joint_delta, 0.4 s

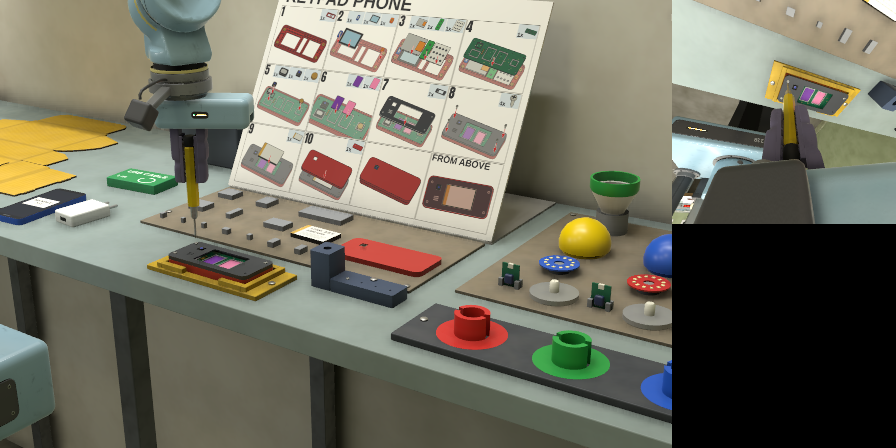R joints 8 20 0 129 -10 38 -48, 430 -54 104, -1 0 -100, 51 -86 0, 12. Torso joints 525. Base. Camera -332 -830 421, 76 56 -34, 59 -81 -2

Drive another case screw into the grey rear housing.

R628501642505416504039488
